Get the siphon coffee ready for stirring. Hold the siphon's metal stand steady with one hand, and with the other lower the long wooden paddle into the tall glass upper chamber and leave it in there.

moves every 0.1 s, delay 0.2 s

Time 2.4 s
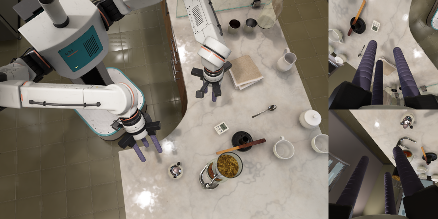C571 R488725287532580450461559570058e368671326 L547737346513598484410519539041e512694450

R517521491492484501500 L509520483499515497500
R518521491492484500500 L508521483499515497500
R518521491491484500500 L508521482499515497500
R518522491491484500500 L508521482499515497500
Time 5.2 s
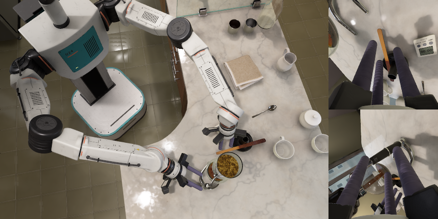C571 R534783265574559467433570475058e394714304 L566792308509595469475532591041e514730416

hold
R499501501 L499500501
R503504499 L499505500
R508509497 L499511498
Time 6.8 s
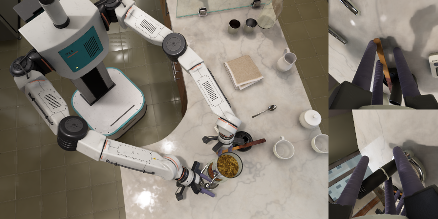C571 R549797259574559467433570475058e410735310 L568809303508595469475532591041e509741406

hold
hold
R497498502 L497498502
R497498503 L496498503
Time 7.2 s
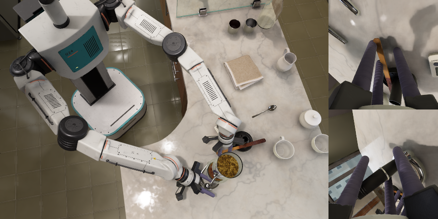C571 R549797259574559467433570475058e410735310 L568809303509595469475532591041e509741406

hold
hold
hold
R497499501500500500473 L497499502500500500460
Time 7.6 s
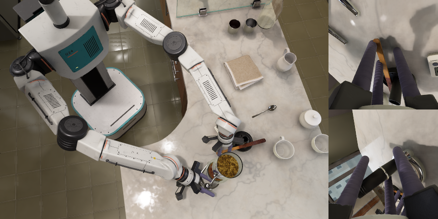C571 R549797259574559467433570475058e410735310 L568809303509595469475533591041e510741407

hold
hold
R498498502
hold
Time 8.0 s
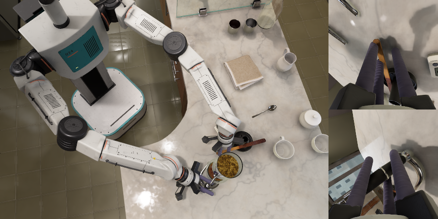C571 R548797259574559467433570475038e410735309 L568809303508595469475532591024e510741407

hold
hold
R498498502500500500490
hold
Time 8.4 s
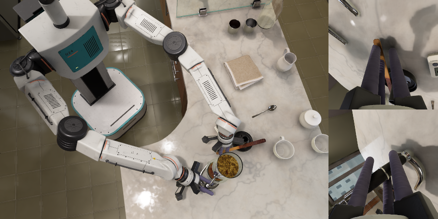C571 R548797259574559467433570475038e410735309 L568809303508595469475532591022e510741407

hold
hold
hold
L499491502
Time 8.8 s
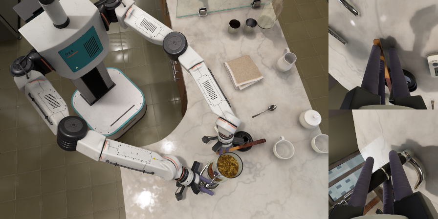C571 R548797259574559467433570475038e410735309 L568809303508595469475532591022e510741407

L500482503
L498473503
L498466503498500500500
L498458502496499502500
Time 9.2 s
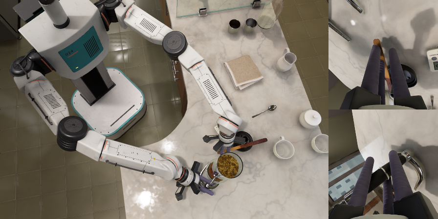C571 R548797259574559468433570475038e409735309 L568804303508595469474532591022e509739407

L499452502493498504500
L500448501490498505500
L500446501488497505500
L499446500487496506500
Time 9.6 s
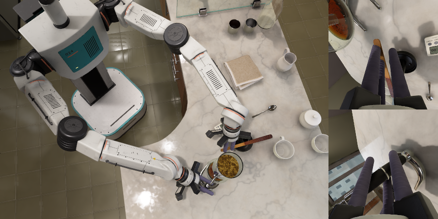C571 R548797259574559467433570475038e410735309 L569785303506592461471539588022e511731410

L499446499486496508500
L499446498486497509500
L498445498485497509500
L497446498485496509500
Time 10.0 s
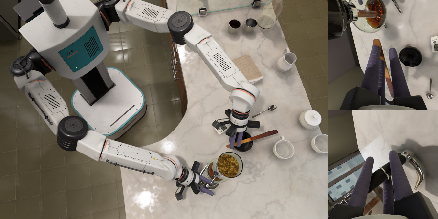C571 R549797259574559467433570475038e410735309 L570761302499583444462552576022e515724419

L497446498485496509500
L496447497485496510500
L495447496486495510500
L493448494486495510500
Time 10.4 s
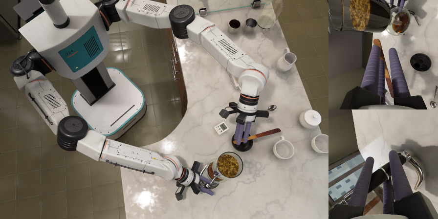C571 R549797259574559467433570475038e410735309 L569737300493567426450561561022e516720423

L491447494486496511500
L490446493487496511500
L488446492487495511500
L484448490487495511500
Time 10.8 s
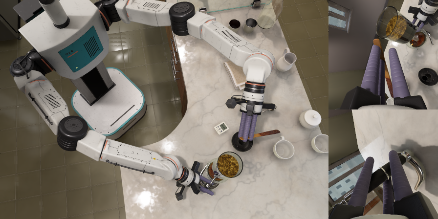C571 R549797259574559467433570475037e410735309 L568714297488549414436563544022e516717425

L482449489488495511500
L478450487489495511500
L475453484489494511500
L470459482490494510500
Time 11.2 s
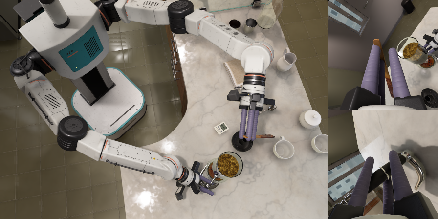C571 R549797259574559467433570475037e410735309 L561691292489530405422557528022e514713424

L466463480491495509500
L464470479493496508500
L463479478494496507500
L466489480495496506500
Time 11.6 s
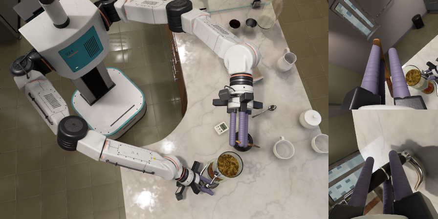C571 R549797259574559467433570475037e410735309 L549674283493515401413547514022e512711423

L472496485496498504500
L479499490498499503500
L485501493
L491501497
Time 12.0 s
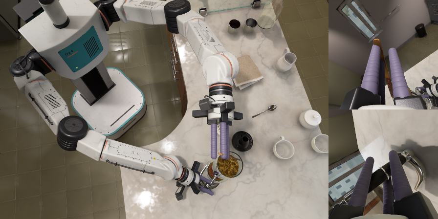C571 R549797259574559467433570475037e410735310 L536670274496508400409541507022e511709422

hold
hold
L498499502
L498500502
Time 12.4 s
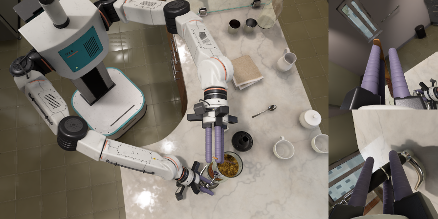C571 R549797259574559467433570475037e410735310 L534670273497508400408540506022e510709421

L499506501
L501515500499499500500
L503525499
L504533500500498500500
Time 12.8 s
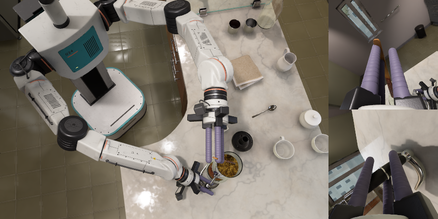C571 R548797259574559467433570475037e410735310 L534672273497508400408540506022e511710421

L505536501
L504536501
L503533501
L502529501e505513503
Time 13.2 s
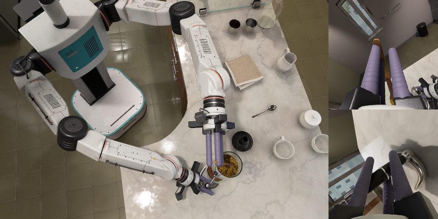C571 R548797259574559467433570475037e410735309 L537687272499508400408540504022e516717425

L501525502e504510502
L500521502e503513500
L499517501e502514497
L498514501501499500500e501510498
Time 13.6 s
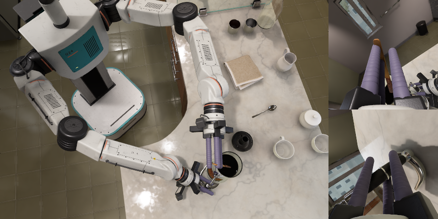C571 R548797259574559468433570475037e410735309 L539700272499507400408540504022e519722429

L498509501
L497506501
hold
L498500502
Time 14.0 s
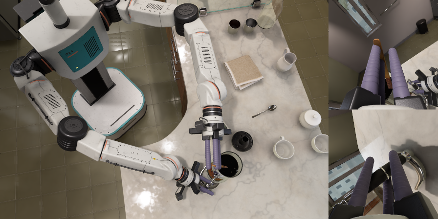C571 R549797259574559467433570475037e410735309 L539706272500508400408540503022e520725430

hold
hold
hold
hold
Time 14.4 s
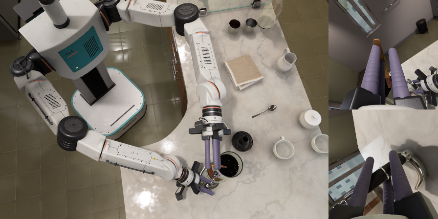C571 R549797259574559467433570475037e410735309 L539707272500508400408540504022e520726430

L498499500
hold
hold
hold
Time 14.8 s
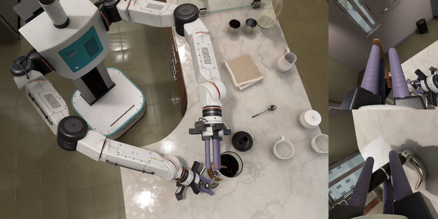C571 R549797259574559467433570475037e410735309 L539707272500509400408540504022e520726430

L498498501499500500540
hold
hold
L497498501500500499500
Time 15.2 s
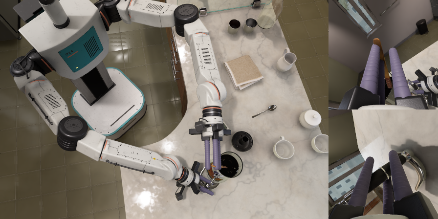C571 R549797259574559467433570475037e410735309 L539707272500508400408539503034e520726430

hold
hold
hold
hold
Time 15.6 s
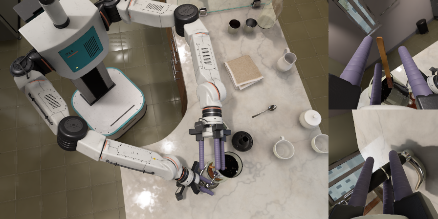C571 R549797259574559467433570475037e410735309 L538707272500508400408540503062e520726429

R498498502499500500522 L498498507
L498498513
L499495519
R497498503 L498493524
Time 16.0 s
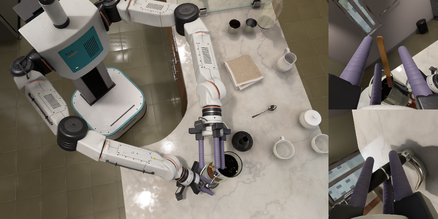C571 R549797259574559467433570475037e410735309 L539707273500508400408540503062e521726431

R492494505 L498489529
R486488506 L498486531
R478480509 L497484530
R473475513 L497483527
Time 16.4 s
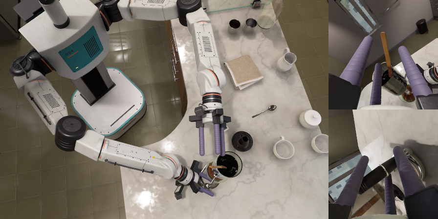C571 R547796260574559467433570475060e408733309 L539704284500508400408540503062e523724441

R472472513e477467494 L498484522
R473474513e479471496 L498484518
R478478511e481479497 L498487515
R482482509e485486498 L498489512
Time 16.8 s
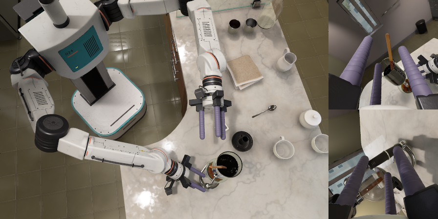C571 R536785264574558467433570475060e398718305 L539697296500508400408540503062e525721452

R486487506e490491499 L499491509
R490491504 L498493506
R495495503
hold
